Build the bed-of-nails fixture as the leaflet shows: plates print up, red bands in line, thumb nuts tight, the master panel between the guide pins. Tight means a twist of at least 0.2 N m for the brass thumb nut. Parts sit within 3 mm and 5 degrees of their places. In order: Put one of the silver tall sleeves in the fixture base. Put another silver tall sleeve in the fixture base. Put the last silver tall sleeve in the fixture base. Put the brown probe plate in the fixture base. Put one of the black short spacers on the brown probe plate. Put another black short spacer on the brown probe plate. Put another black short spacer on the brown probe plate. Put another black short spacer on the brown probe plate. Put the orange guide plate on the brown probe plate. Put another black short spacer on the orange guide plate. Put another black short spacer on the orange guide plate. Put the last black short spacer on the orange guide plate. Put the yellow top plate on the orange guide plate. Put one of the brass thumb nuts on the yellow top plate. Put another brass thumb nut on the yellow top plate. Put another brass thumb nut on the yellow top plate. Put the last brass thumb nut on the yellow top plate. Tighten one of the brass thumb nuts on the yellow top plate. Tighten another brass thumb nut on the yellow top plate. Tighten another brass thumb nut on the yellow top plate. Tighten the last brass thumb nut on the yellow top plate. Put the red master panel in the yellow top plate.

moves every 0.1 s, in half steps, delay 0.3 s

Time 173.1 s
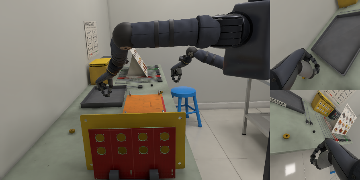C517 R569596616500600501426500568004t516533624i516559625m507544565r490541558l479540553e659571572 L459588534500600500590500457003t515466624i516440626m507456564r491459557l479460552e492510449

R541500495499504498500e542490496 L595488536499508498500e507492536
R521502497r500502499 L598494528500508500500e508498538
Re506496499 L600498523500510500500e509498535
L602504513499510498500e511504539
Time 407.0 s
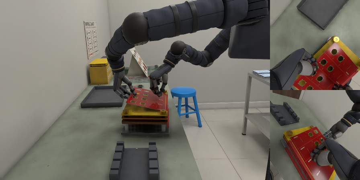C517 R525578491500600501404500471000t515542624i524550625m506550625r490541560l479540555e597552559 L494579495571570493565431469000t516457623i520445625m503448625r488450622l472447610e503504418

R498522501e505500502 L504516500
R498524501 L504520500
R498520501 L506520499498500505500
R500516500 Lt500464478l504507497
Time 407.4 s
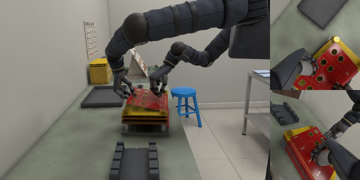C517 R525580491500600501404500471000t515542624i524550625m506550625r490541560l479540555e598552559 L494579495571570493565430470000t516457624i520445625m503448625r488449622l473447610e503504419

R500512500 L509508500t499471485i499522490m501507496r501505498l503504498
R503510501 Lt499490496i500508497m500503498r500502499l501502499
L511504500t500501500i499500500m500499500r500499500l500499500
Lt500503500i500499500m500498500r500498500l500499500
